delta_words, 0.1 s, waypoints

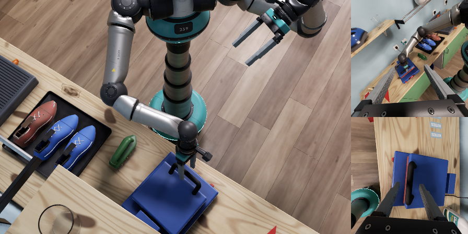R 44 1272 291, 3 94 -35, -64 -25 -72, 54. L 199 879 555, -70 57 -44, -31 31 90, 80. Camera 2329, 0 93 37, 100 0 0

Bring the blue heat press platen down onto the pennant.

R left 3 up 40 away 18 tipaway 0 open 14 L right 0
